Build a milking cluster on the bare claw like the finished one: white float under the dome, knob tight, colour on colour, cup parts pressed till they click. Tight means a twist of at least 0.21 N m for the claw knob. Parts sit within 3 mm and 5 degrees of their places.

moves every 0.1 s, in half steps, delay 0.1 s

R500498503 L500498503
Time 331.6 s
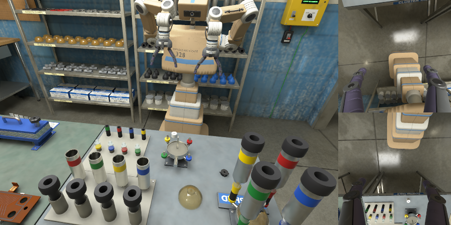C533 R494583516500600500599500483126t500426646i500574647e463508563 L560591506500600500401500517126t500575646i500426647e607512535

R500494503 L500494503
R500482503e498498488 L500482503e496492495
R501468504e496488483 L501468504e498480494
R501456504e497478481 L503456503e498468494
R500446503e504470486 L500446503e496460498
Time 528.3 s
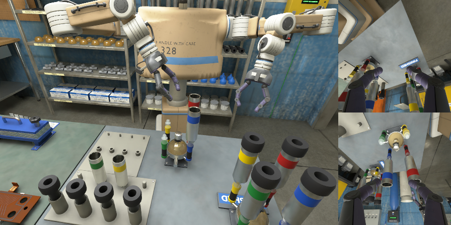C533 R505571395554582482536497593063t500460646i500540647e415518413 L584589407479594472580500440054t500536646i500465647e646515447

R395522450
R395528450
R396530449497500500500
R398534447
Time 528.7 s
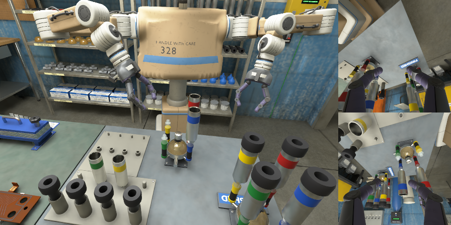C533 R484575384554582481536498593062t500460646i500539647e400523423 L584589407479594472580500440054t500536646i500465647e646515447

R401536450e466512528
R401542450e480510522
R405546452e488510513
R406554454
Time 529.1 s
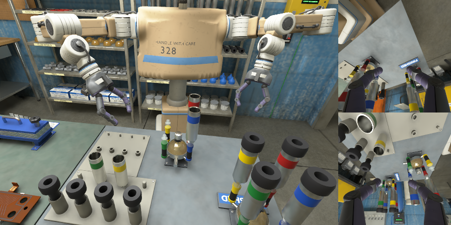C533 R463583373554582481536498593062t500460646i500539647e392527430 L583589407480594472580500440054t500536646i500465647e646515447

R414564457
R424572462496502501500
R443582472
R466582484
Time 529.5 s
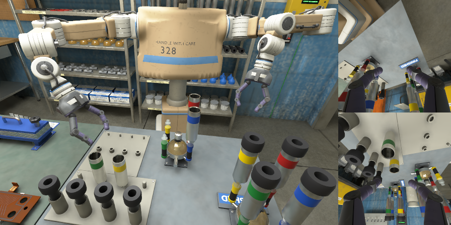C533 R445597363554582480536499593062t500460646i500539647e392531430 L583589407480594472580500440054t500536646i500465647e646515447

R485572494
R497550500
R503524503
hold
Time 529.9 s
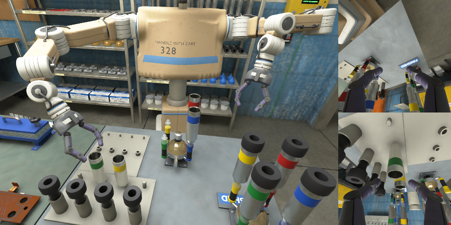C533 R440611361554582479536500593062t500460646i500539647e394537429 L583589407480594472580500440054t500536646i500465647e646515447

hold
hold
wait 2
R504496502
hold
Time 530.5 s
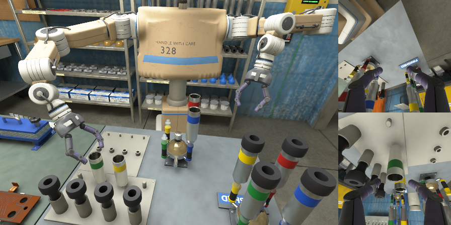C533 R440613361554582479536500593062t500460646i500539647e394538429 L583589407480594472580500440054t500536646i500465647e646515447

hold
hold
R503512503t500505500i500495500
R503526503
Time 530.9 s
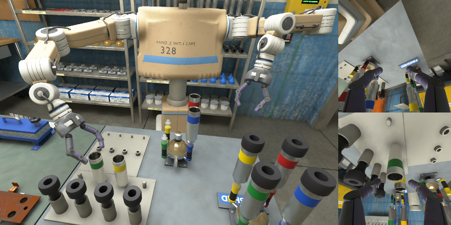C533 R441612361554582479537500593062t500460646i500539647e394538429 L583589407480594472580500440054t500536646i500465647e646515447

R503532503t500505500i500495500
R501530502t500505500i500495500
R500522503t500505500i500495500
R500512503t500505500i500495500
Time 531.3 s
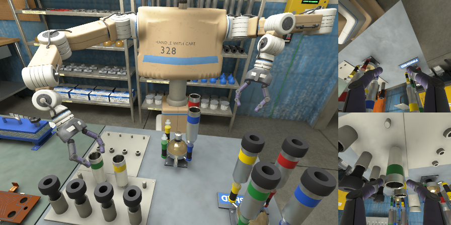C533 R441619361554582479536500593051t500466646i500534647e395541428 L583589407480594472580500440054t500536646i500465647e646515447

R500502503t500506500i500495500
Rt500506500i500495500
R501498504t500506500i500495500
Rt500508498i500488497
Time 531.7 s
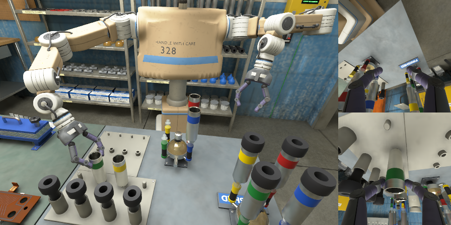C533 R441621361554582479536500593040t500473647i500529647e396542428 L583589407480594472580500440054t500536646i500465647e646515447

Rt500524490i500465485
R501494502t500537480i500448468
R501476502t500540477i500445463
R501452502i500444463
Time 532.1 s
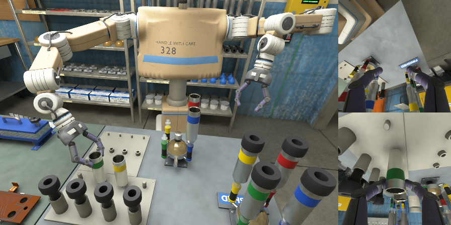C533 R441621361554582479537500593036t500476646i500528646e396542428 L583589407480594472580500440054t500536646i500465647e646515447

R500430503
R504414505500498500500i500443462
R511402507t500538479
R522394510
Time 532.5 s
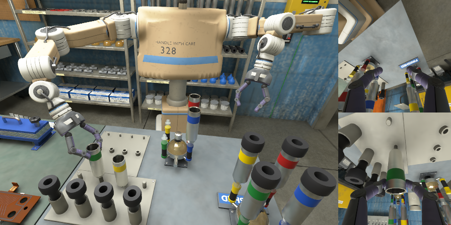C533 R441609361553582479536500593035t500477645i500528646e393536429 L583589407480594472580500440054t500536646i500465647e646515447

R537394516
R549402521
R563410525
R573418530e512466490
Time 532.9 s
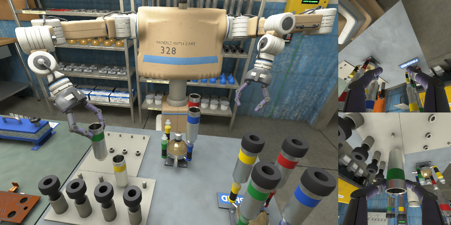C533 R447589364553582479536501593035t500477645i500528646e392528430 L583589407480594472580500440054t500536646i500465647e646515447

R582426535e517466486
R586438537
R593448539
R597454541
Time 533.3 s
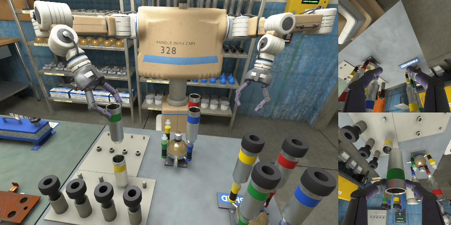C533 R463574370553582479536501593035t500477645i500528646e394522428 L583589407480594472580500440054t500536646i500465647e646515447

R599464542
R599476542
R601490543
R599504542
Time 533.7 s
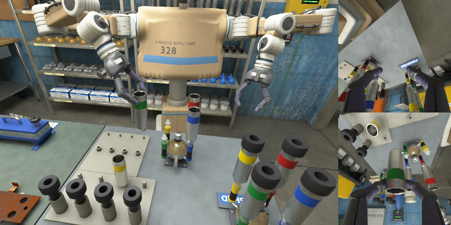C533 R483567378553582479536500593035t500477645i500528646e402519422 L584589407480594472580500440054t500536646i500465647e646515447

R575526533
R549542524
R523544515
R506536508
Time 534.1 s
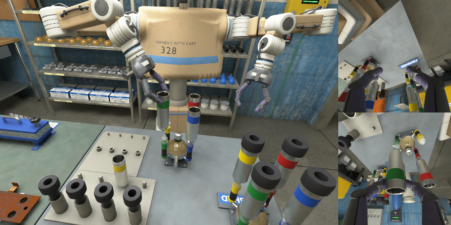C533 R500572384553582479536500593035t500477645i500528646e412521415 L584589407480594472580500440054t500536646i500465647e646515447

R497520503
hold
hold
R500496503
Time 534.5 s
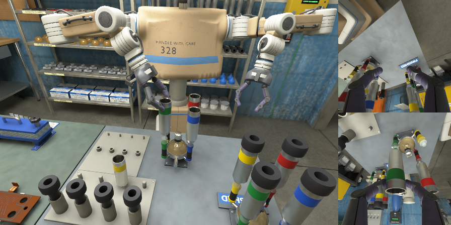C533 R500577385554582479536500593035t500477645i500528646e412524414 L584589407480594472580500440054t500536646i500465647e646515447

hold
R499502498503500500500
R499508496504500499500
R499514498
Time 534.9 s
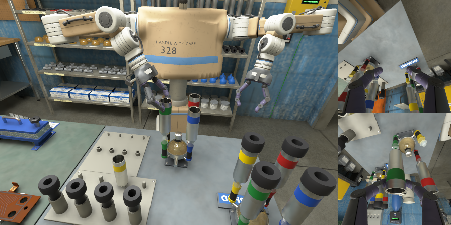C533 R501578385554582480536499593035t500477645i500528646e412524414 L584589407480594472580500440054t500536646i500465647e646515447

R498516501
R497516503e498506501
R498516501
R500516503
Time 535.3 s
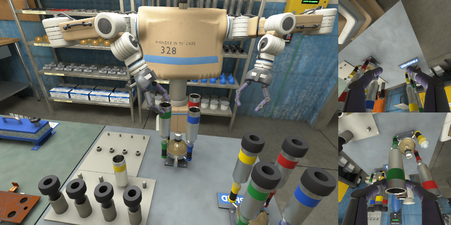C533 R501582384554582481536498593035t500477645i500528646e412526414 L584589407480594472580500440054t500536646i500465647e646515447

R500518503
R498518504
R497522503
R495526504t500538478i500444463
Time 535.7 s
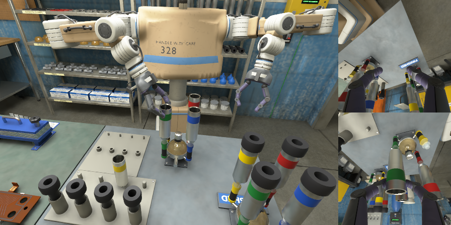C533 R501583384555581480536498593035t500477645i500528646e412528414 L584589408480594472580500440054t500536646i500465647e646515447

R495528504
hold
hold
R497526505
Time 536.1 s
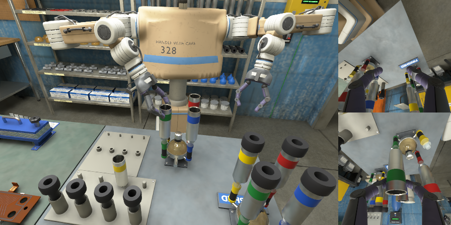C533 R501584384555581480536498593035t500477644i500529646e411528415 L584589408480594472580500440054t500536646i500465647e646516447

hold
R497524505
R497512505
R497498505
R497494505
R498490504
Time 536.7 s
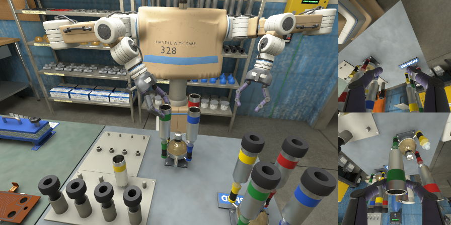C533 R501584384554582481536498593035t500477644i500529646e412528414 L584589407480594472580500440054t500536646i500465647e646516447

hold
hold
hold
R500494503t500530486i500454476
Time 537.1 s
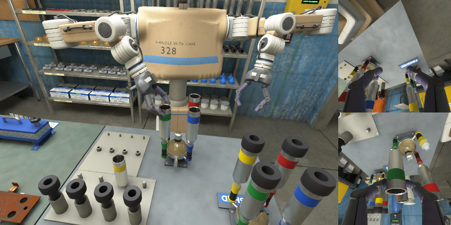C533 R501584384554582481536498593035t500477644i500528646e412527414 L584589407480594472580500440054t500536646i500465647e646515447

R500496503t500511497i500482496
R498494504t500499500i500501500
R497490503t500497500i500503500
R498470501t500496500i500504500
R496452501t500486500i500511499
R489442496t500487501
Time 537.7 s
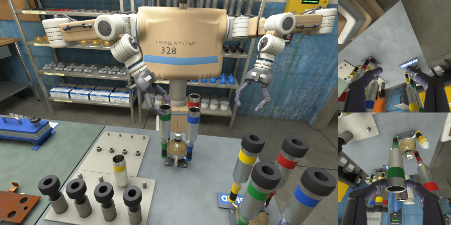C533 R501581384554582481536498593042t500473645i500532647e412526414 L584589407480594472580500440054t500536646i500465647e646515447

R476446487i500506500
R451470470i500501500
R427494457
R415516449
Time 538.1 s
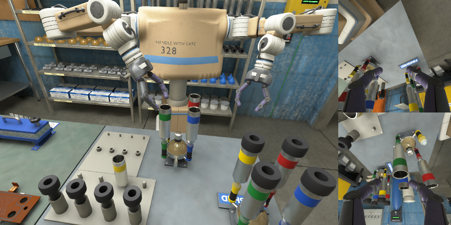C533 R496572381554582481536498593063t500460646i500540646e409521416 L584589407479594472580500440054t500536646i500465647e646515447

R415530449
R418546449498502501500
R423556452e482520513
R429564456496500501500e485524510
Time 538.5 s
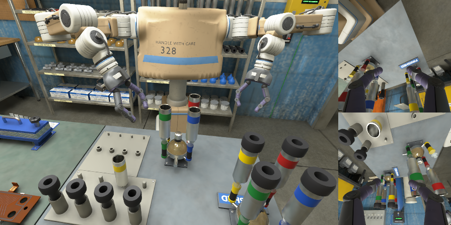C533 R479578370554582481536498593063t500460646i500540646e402524421 L583589407480594472580500440054t500536646i500465647e646515447

R436572462e491524505
R447584469e500536500
R458590475498502501500
R476588487
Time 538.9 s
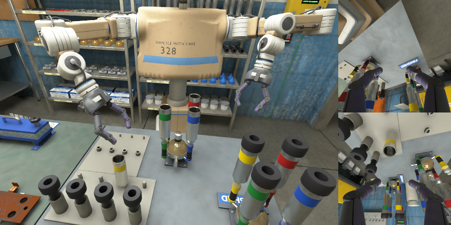C533 R465593361554582480535499594063t500460646i500540646e400530422 L583589407480594472580500440054t500536646i500465647e646516447

R489580496
R497562500
R498542501
R500518503
